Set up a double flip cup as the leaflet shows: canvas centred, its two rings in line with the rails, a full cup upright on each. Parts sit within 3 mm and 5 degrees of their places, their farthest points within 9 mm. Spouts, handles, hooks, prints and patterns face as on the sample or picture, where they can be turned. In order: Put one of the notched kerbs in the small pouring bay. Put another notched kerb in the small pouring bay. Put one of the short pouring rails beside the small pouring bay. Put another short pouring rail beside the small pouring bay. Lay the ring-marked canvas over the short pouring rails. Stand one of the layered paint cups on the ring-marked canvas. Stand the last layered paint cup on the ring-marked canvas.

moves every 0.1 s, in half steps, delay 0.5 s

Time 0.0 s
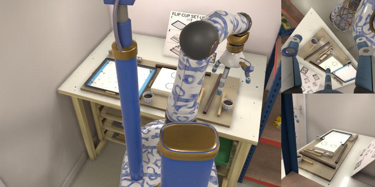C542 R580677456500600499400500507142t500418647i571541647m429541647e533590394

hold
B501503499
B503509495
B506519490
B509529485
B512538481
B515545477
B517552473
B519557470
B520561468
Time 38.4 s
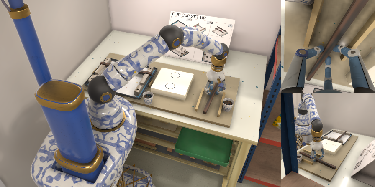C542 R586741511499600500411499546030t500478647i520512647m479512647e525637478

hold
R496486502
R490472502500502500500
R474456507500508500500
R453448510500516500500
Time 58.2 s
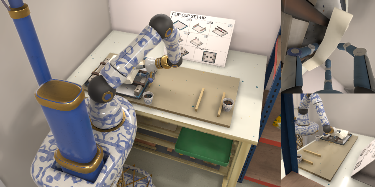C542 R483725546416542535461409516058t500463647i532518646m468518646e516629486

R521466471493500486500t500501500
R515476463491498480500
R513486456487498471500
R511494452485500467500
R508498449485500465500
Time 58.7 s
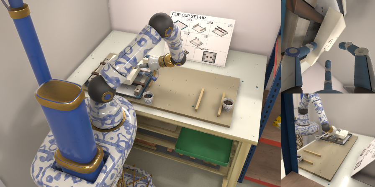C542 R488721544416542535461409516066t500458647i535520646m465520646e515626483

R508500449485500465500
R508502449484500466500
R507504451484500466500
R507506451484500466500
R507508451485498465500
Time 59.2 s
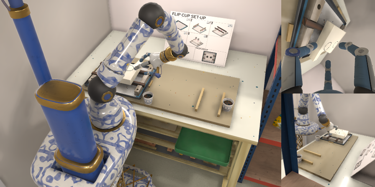C542 R493715533427562530443421524066t500459647i535520646m465520646e505612477

R508510449485498465500
R508512449484500466500
R507514451484500466500
R507514451482500465500
R507516451484500466500
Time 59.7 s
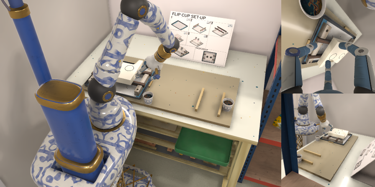C542 R496716520450584521422446533066t500459647i535520646m465520646e490600471

R507516457487500469500
R505514465489500475500
R502510476491500482500
R502504488496500489500
R501500496498500496500
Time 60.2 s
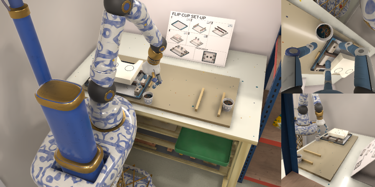C542 R499720506479597508410477537066t500459647i535520646m464520646e477594466

hold
hold
R500508500
R497514500
R497524500498500499500
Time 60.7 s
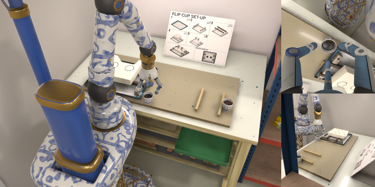C542 R501723498499600501408498538066t500459647i535520646m464520646e471592465

R497530500498500499500
R497534500
R498534499
R500528500500500500500
R500518500
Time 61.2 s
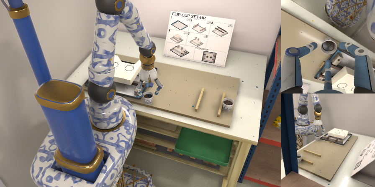C542 R501725497499600500408499538066t500459647i536520646m464520646e472593466

R500508500
hold
R500500500
hold
Rt500503500i498499500m502499500
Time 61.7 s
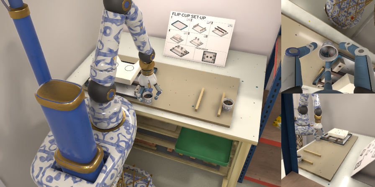C542 R500732497499600500408499539066t500459647i535520646m464520646e477596473

Rt500508500i493496500m507496500
Rt500512500i490494500m510494500
Rt500511500i490494500m510494500
Rt500503499i496498499m504498499
Rt500501500i499500500m501500500
Rt500503499i497498499m504498499
Rt500504499i496498499
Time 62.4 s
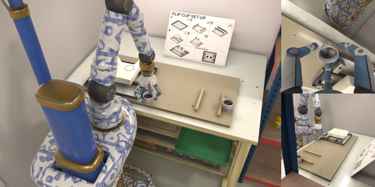C542 R500734497499600499408499538061t500462647i533519646m467519647e478597474

hold
hold
R500492500
R499482502
R495470506
R490462512500502500500
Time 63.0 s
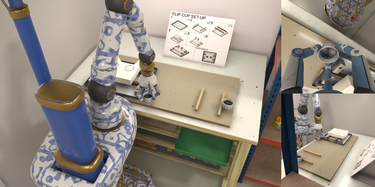C542 R500734497499600499408499538043t500471646i526515646m474515646e478597474

R484454523500504500500
R475448534500504500500
R464446543500506500500
R458448551499506502500
R455454558500508503500
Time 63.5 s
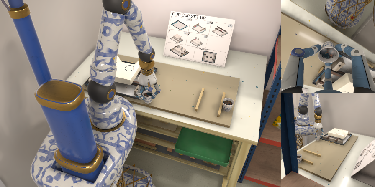C542 R500732498499600500408499538043t500471646i526515646m474515647e476595471

R454460563502508501500
R452468564502508501500
R450476565502510501500
R447486568502510501500
R446492569500510500500
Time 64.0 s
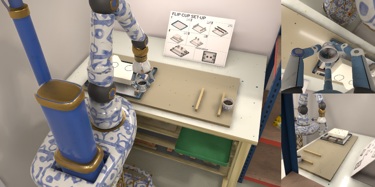C542 R492718507500600499410500543043t500471646i526515646m474515647e466591464

R446496572499510502500
R446496572500510503500
R444496571502508501500
R446496569503508500500e484516544
R447496568502510501500
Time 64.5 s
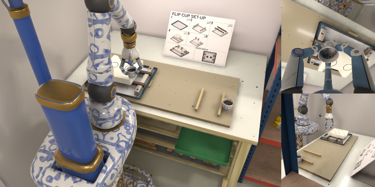C542 R479710524500600500413500550043t500471646i526515646m474515647e462592467

R451498566502510501500
R457502558502508501500
R463506548502506501500
R473510532
R484510520502502501500
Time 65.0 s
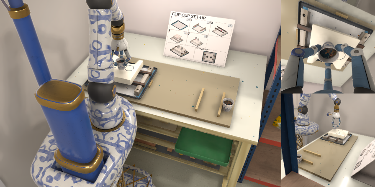C542 R467709540500600499417500556043t500471646i526515646m474515647e461596479

R494508511
R497506503
R499504502
hold
hold
